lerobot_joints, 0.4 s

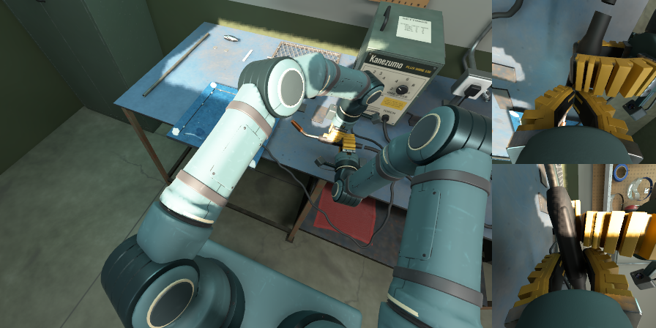R joints -9 68 -12 109 -7 -84 75, 661 -81 962, 98 19 -1, -1 12 99, 27. L joints -14 69 12 61 -40 66 -45, 659 -32 983, 0 11 -99, -100 -8 -1, 0. Torso joints 185. Camera 75 29 1569, 50 23 -83, 41 -91 0
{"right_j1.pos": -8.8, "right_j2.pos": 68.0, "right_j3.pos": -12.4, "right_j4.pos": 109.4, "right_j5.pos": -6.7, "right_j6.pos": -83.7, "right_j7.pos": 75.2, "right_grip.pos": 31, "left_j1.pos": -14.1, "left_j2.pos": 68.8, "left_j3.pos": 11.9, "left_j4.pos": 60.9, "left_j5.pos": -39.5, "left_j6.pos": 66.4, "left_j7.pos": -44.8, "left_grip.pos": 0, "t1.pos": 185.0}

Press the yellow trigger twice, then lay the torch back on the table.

{"right_j1.pos": -8.8, "right_j2.pos": 67.4, "right_j3.pos": -12.0, "right_j4.pos": 109.6, "right_j5.pos": -7.1, "right_j6.pos": -84.1, "right_j7.pos": 76.0, "right_grip.pos": 20, "left_j1.pos": -14.5, "left_j2.pos": 67.1, "left_j3.pos": 12.1, "left_j4.pos": 61.4, "left_j5.pos": -39.1, "left_j6.pos": 67.7, "left_j7.pos": -45.0, "left_grip.pos": 0, "t1.pos": 185.2}
